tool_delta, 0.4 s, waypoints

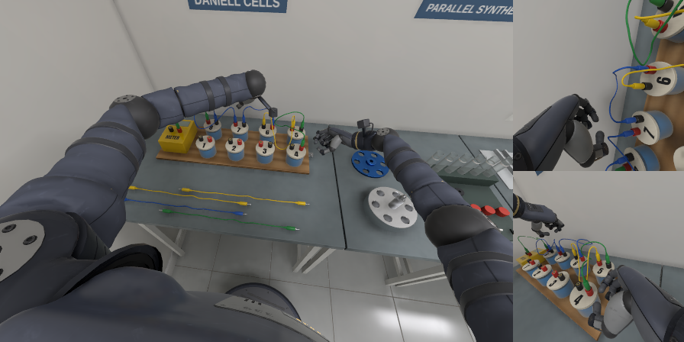R 221 529 507, -74 66 -10, -14 -1 99, 9, tips 18 30 106, 18 64 107, 7 44 74, -10 41 66, -21 39 59. L -56 447 666, -56 77 32, -49 0 -87, 9, tips 17 -30 106, 18 -64 108, 7 -44 75, -10 -40 66, -21 -40 59. Base. Camera 645, 0 80 60, 100 0 0

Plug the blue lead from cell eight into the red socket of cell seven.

R500500500500500500501i500501500m500500500l500500500 L513498514517473516501t500500500i500501500m500500500r500500500l500500500 B500500500
